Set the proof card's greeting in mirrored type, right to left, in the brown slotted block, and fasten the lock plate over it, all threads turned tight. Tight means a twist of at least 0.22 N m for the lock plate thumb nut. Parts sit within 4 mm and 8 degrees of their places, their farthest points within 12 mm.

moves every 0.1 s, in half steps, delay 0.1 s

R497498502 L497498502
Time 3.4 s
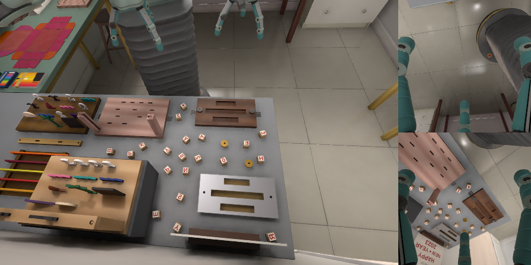C561 R451585382500600500596500528142t500418647i571541647m429541647e387546364 L529600408500600500404500472142t500582647i571459647m429459647e581559452

B503503498
B512510494
L500498500 B524519489
B534528484
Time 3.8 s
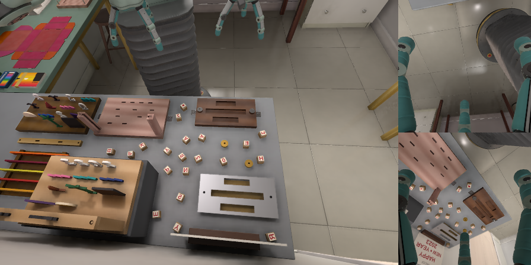C561 R453585380500600500597500526142t500418647i571541647m429541647e390546362 L532599404500600500404500474142t500582647i571459647m429459647e585559446

B542534480
B546537478
B546537479
B542534481
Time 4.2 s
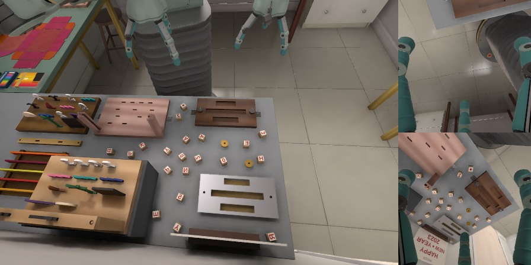C561 R467586365499600501598500521142t500418647i571541647m429541647e399546354 L547600385499600501402499479142t500582647i571459647m429459647e598559429

B535528483
B524520488
B512510494
hold
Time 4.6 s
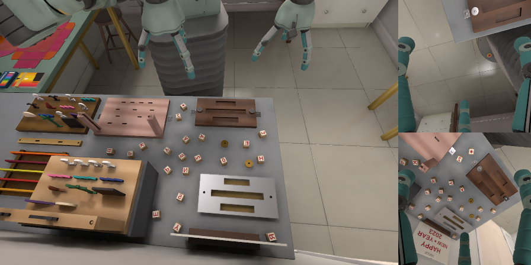C561 R477586354499600501599500516142t500418647i571541647m429541647e409546344 L557600370499600501401499483142t500582647i571459647m429459647e612559408

hold
hold
hold
hold
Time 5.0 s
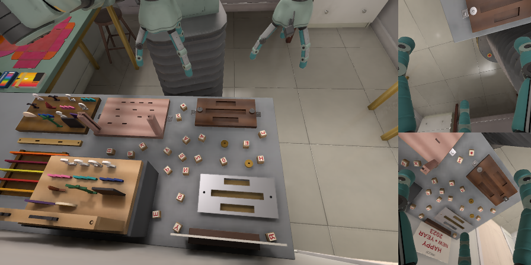C561 R475585356500600500599500517142t500418647i571541647m429541647e409546345 L555599372500600500401500483142t500582647i571459647m429459647e612559409

hold
hold
hold
hold
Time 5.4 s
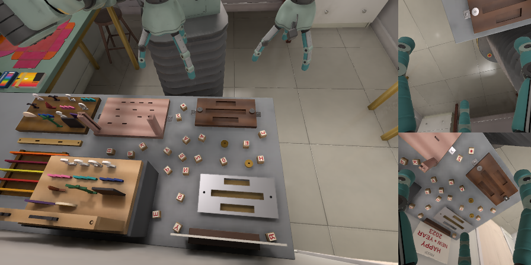C561 R476585355500600500599500517142t500418647i571541647m429541647e410546344 L556600371499600500401500483142t500582647i571459647m429459647e612559409

hold
hold
R493500500500490500500 L487508489498498501500t500495500i495503500m505503500
R486504499500478500500 L472518477498496504500t500488500i489506500m511506500
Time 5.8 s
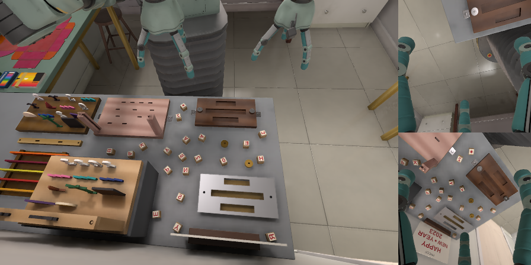C561 R476585355500600500598500518142t500418647i571541647m429541647e409546344 L556600371499600500401499483142t500581647i570460647m430460647e612559408

R475510496500458500500 L447536453497494506500t500488500i490506500m510506500
R464514494500440500500 L425550433496492509500t500490500i491505500m509505500
R454518490500424500500 L407564418495490512500t500494500i491506500m510506500
R450520490500418500500 L403568413494488513500t500495500i490506500m510506500
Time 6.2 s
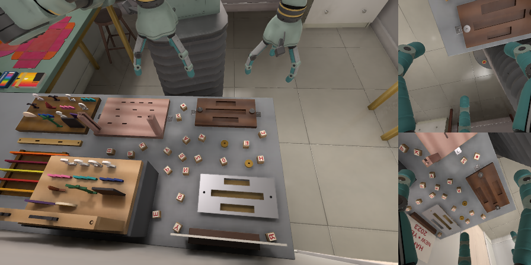C561 R470588354500600500586500551142t500418647i571541647m429541647e402546346 L543609359494600498403494478116t500567647i557467647m443467647e605567396

R455518491499422498500 L403568411492488514500t500495500i490505500m509506500
R462514495499434498500 L404568412492488514500t500494500i490505500m510506500
R473508497500452500500 L404570412492488514500t500493500i490506500m510506500
R483504498500470500500 L404570412492488514500t500492500i490506500m510505500e422576442
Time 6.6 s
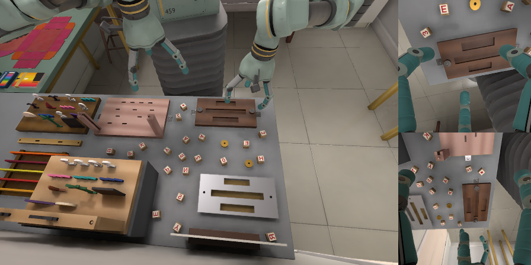C561 R463591352500600500556500583142t500418647i571541647m429541647e394546348 L525622343486599494406484471093t500560647i545474647m455474647e592578382

R494500501500486500500 L405570410493488516500t500491500i490506500m510506500
R497500502 L405570410495488515500t500491500i490506500m510506500
L405570410495488515500t500491500i489506500m511506500
R499498503500500500500 L407568413494490513500t500490500i489506500m511506500
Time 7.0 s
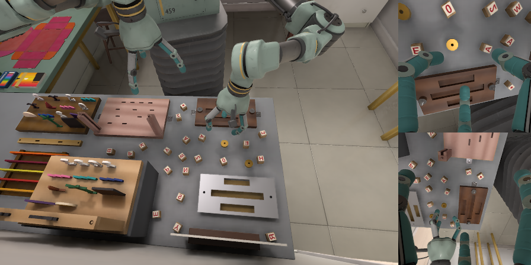C561 R462592352500600500551500586142t500418647i571541647m429541647e393546349 L506636325477597490410475464068t500549647i533481647m467481647e575591373

L416564420494490513500t500488500i489506500m511506500
L427558432494490513500t500488500i495503500m505503500
L447546453t500487500i495503500m505503500
L468532473497496506500t500487500
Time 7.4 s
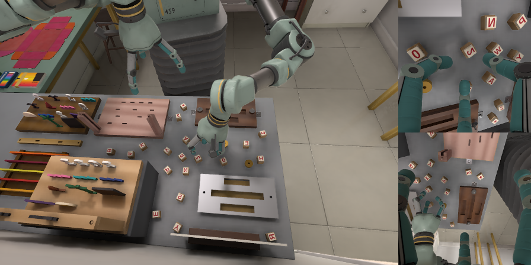C561 R461592352500600500551500586142t500418647i571541647m429541647e393546349 L491648312470595487414468460044t500534647i524486647m476486647e560599368

L487514489t500494498i490506497m510506497
Lt500497500i499501500m501501500
L501498502t500498500
Li503498501m497498501
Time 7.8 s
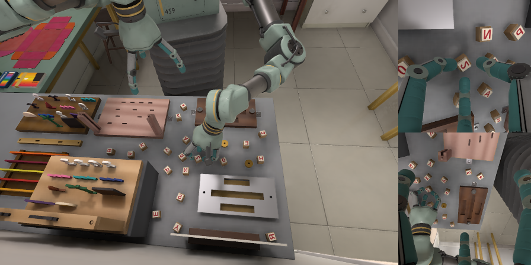C561 R462592352500600500551500586142t500418647i571541647m429541647e393546349 L490650311469594486415466459033t500527647i520488646m480489646e558601368

hold
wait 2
R502496503 L500494504
R501496506
L502494503
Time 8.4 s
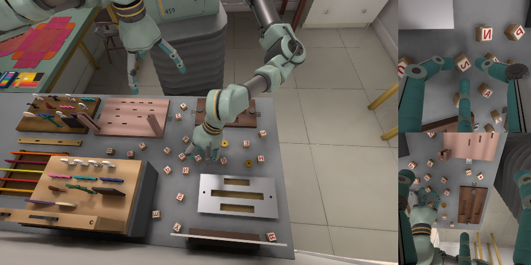C561 R462592352500600500551500586142t500418647i571541647m429541647e393546349 L489650311469594486415466459034t500525647i521487647m479488647e558601368

hold
hold
hold
L489508497
L480520493
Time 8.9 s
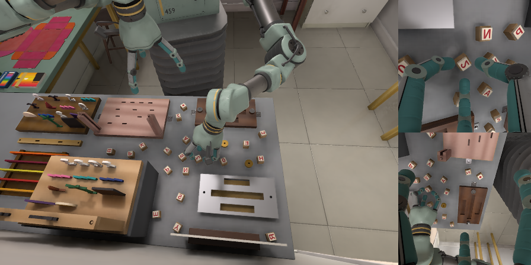C561 R462592352500600500551500586142t500418647i571541647m429541647e393546349 L489650310469594486415466459034t500525647i521487647m479488647e558601368

L476528495500498500500
L485526497t500496500i496502500m504502500
L493516500t500495500i495503500m505503500
Lt500495500
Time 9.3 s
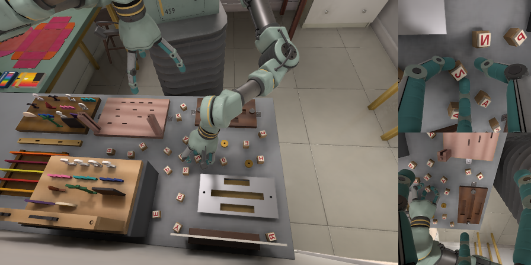C561 R461592352500600500551500586142t500418647i571541647m429541647e393546349 L486655309469594486416466459028t500522647i519489647m481489647e554603368

Lt500498499i497502499m503502499
L502496503t500496498i495503497m505503497
hold
L502496503t500497499m505502498
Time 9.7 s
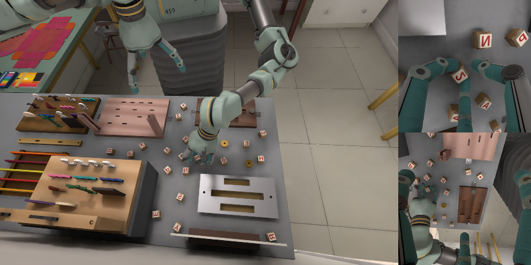C561 R462592352500600500551500586142t500418647i571541647m429541647e393546349 L486655309469594485416466459020t500518645i516492646m484492646e554603368

L505494504
L508488505i496501499
L515476510
L522464513e520490502
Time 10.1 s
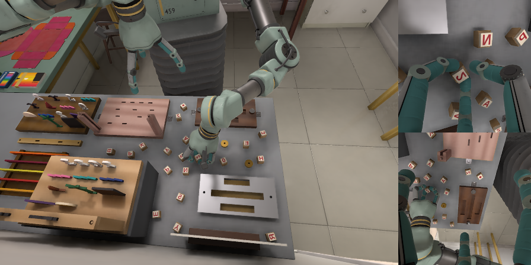C561 R461592352500600500551500586142t500418647i571541647m429541647e393546349 L487654310469594485416466459019t500517645i516492646m484492646e555603368

L525456515
L525458515
L518472510
hold
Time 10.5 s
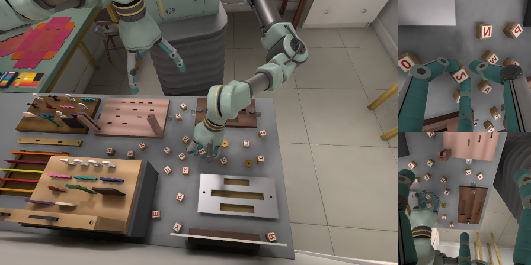C561 R462592352500600500551500586142t500418647i571541647m429541647e393546349 L491647312469594485416466459019t500517645i516492646m484492646e559600369

hold
L499496503
R501496502 L499496503
L500496504499502498500
L505492513498508497500
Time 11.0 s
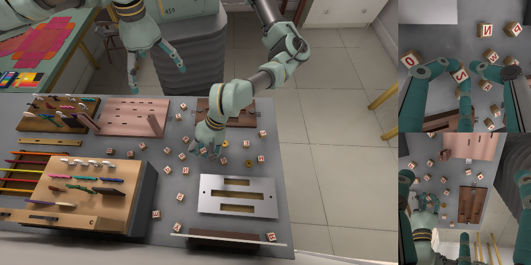C561 R462592352500600500551500586142t500418647i571541647m429541647e393546349 L492647312469594485415466459019t500517645i516492646m484492646e561600369

L511486526497518495500
L521486548494540490500
L532490570491562484500
L536494585490578478500
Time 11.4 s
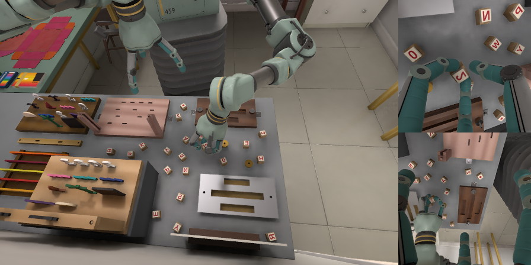C561 R462592352500600500551500586142t500418647i571541647m429541647e393546349 L495645320472595488406471481019t500517645i516492646m484492646e566596370

L539496591490586478500
L538498592492588479500e543470514
L540498592496588481500
L539500593499590482500
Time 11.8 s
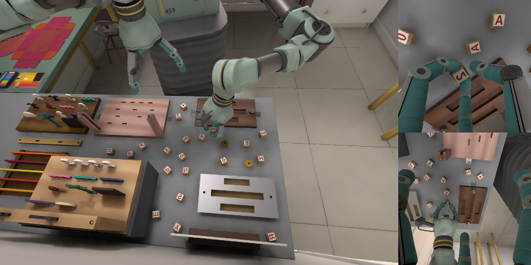C561 R462591352500600500551500586142t500418647i571541647m429541647e393546349 L502645334480598494406482529019t500517645i516492646m484492646e574591372

L539498591498590485500
L538500592502592487500
L539498591503590489500
L539500591506590490500
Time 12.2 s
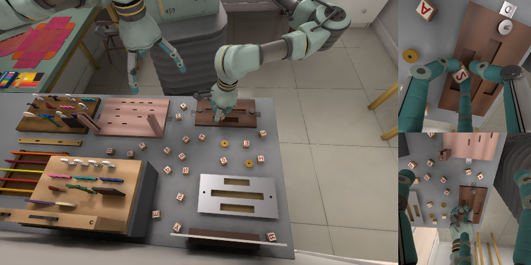C561 R462591352500600500551500586142t500418647i571541647m429541647e393546349 L511645354490599504443491581019t500517645i516492646m484492646e583582376

L539504591507590491500
L534510582509584495500e519484512
L527514570508572498500
L517518545506552499500
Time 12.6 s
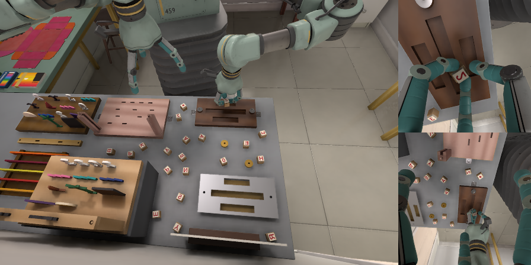C561 R462591352500600500551500586142t500418647i571541647m429541647e393546349 L517647367497599510487489599019t500517645i516492646m484492646e586578377

L509518523504534500500
L502512508503518498500
hold
R499498503
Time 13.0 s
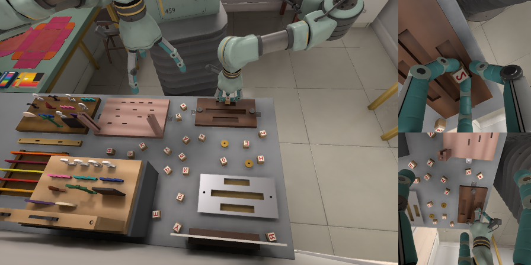C561 R462592352500600500551500586142t500418647i571541647m429541647e393546349 L519650372500599514509486599019t500517645i516492646m484492646e586578378

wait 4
L498498501
hold
hold
hold
L498504501
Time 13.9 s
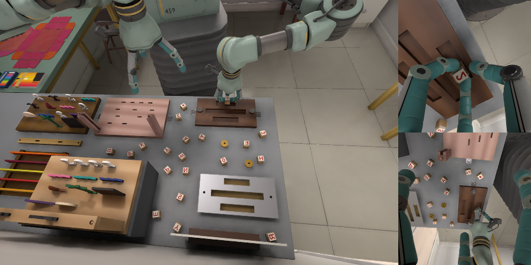C561 R462592352500600500551500586142t500418647i571541647m429541647e393546349 L519650372500599514508486599019t500517645i516492646m484492646e586578377

L498512501498500501500
L498514501
L499510503
L501504506
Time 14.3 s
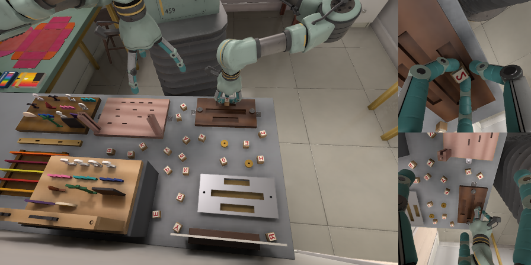C561 R462592352500600500551500586142t500418647i571541647m429541647e393546349 L519652371500599513508487599019t500517645i516492646m484492646e586580378

L500500507502500499500
L500500504509500499500
L499502498518500499500
L499502494524500497500
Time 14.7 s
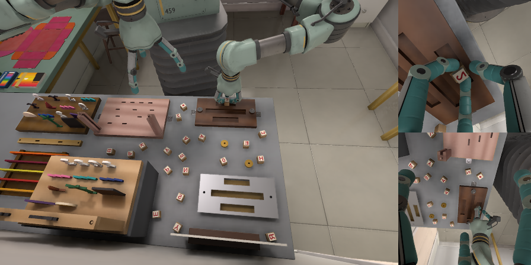C561 R462591352500600500551500586142t500418647i571541647m429541647e393546349 L519653372500598518508482598019t500517645i516492646m484492646e585580377

L499500494524500497500
L498498497516500500500
L500498500
hold
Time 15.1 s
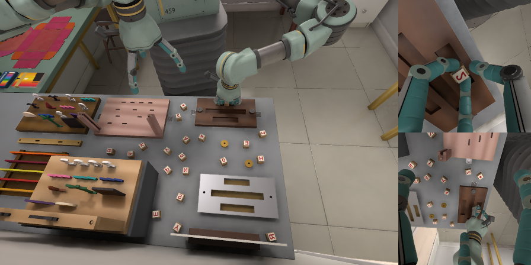C561 R462592352500600500551500586142t500418647i571541647m429541647e393546349 L518653371501596529508471595019t500517645i516492646m484492646e583580375

hold
hold
hold
L501500502
hold
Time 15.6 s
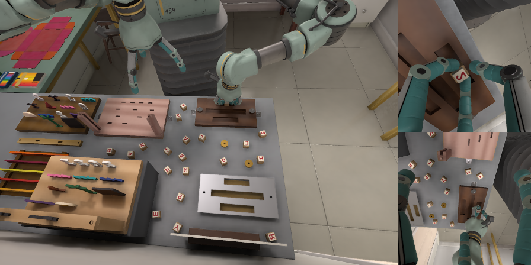C561 R462592352500600500551500586142t500418647i571541647m429541647e393546349 L518653371501596529508471595019t500517645i516492646m484492646e583580375

hold
hold
L500496504
L501496506t500502501i498500500m502499500
L500494507t500506501i502497500m498497500
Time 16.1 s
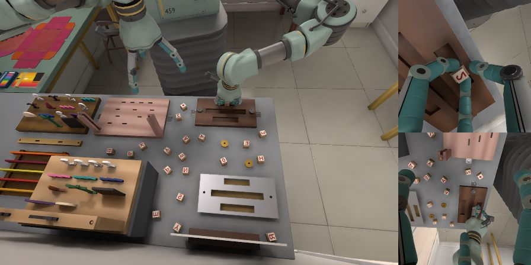C561 R462592352500600500551500586142t500418647i571541647m429541647e393546349 L519653371501596529508471595019t500517645i517492646m484492646e583580376

L500492507t500508502i505496501m495496501
L500484504i505496500m495496500
L501476502m496497501
L502468496499496498500
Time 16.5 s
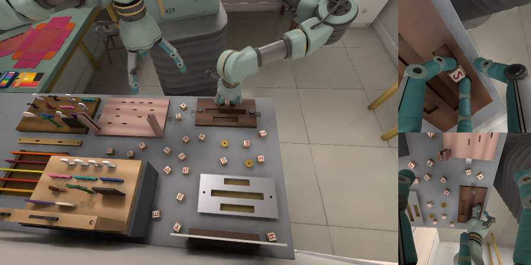C561 R462592352500600500551500586142t500418647i571541647m429541647e393546349 L519651372501596529508471595032t500524647i521488646m479488646e584579376

L508466490497486495500t500503500i502499500m497498500
L517472481490458487500m498499500
L523482472486430480500
L530490464481410476500
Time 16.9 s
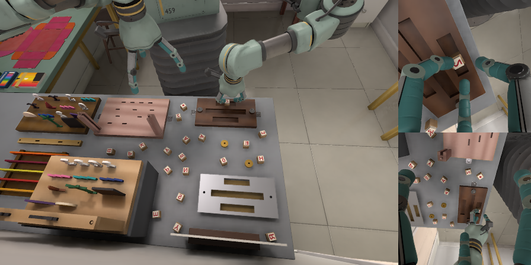C561 R462592352500600500551500586142t500418647i571541647m429541647e393546349 L521646368501597525484476596037t500527647i523487646m477487647e586576377

L533494462480400477500e520514518
L533494462479398480500
L531496463478396483500
L530496461477396485500
